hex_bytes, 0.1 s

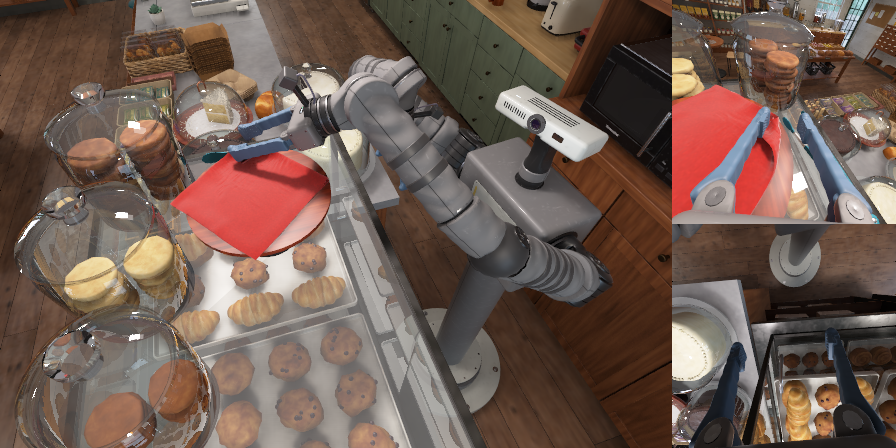R 127 712 755, 0 100 0, 36 0 -93, 124. L -187 467 575, -91 40 13, 14 0 99, 44. Camera 2018, -3 78 63, 100 3 0

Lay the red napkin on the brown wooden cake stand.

80080080080080080000085B87677C7E7815804A4A
